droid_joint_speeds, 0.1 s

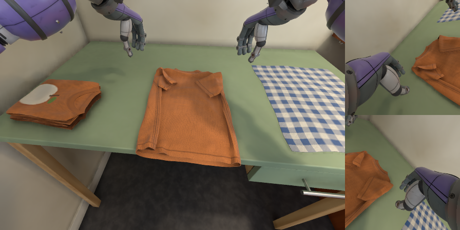R joints 127 37 -72 74 75 -72 15, 693 -172 934, 1 0 -100, 94 35 1, 35, tips 15 22 124, 21 72 126, 4 72 125, -13 73 122. L joints 126 37 -71 73 76 -72 13, 694 177 934, 0 0 -100, -93 37 0, 36, tips 14 -21 124, 21 -72 125, 4 -72 125, -13 -73 122. Torso joints 262. Base. Head 6 46. Camera 208 8 1145, 69 7 -72, 10 -100 0

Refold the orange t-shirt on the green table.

[-0.07, 0.23, 0.12, 0.19, 0.27, -0.05, -0.44, 0.63, 0.000, 0.000, 0.000, 0.000, 0.000, 0.000, 0.000, 0.000, 0.000, 0.000, 0.000, 0.000, -0.07, 0.23, 0.13, 0.20, 0.27, -0.06, -0.42, 0.62, 0.000, 0.000, 0.000, 0.000, 0.000, 0.000, 0.000, 0.000, 0.000, 0.000, 0.000, 0.000, 0.000, 0.000, 0.000, 0.00, 0.00, 0.00]
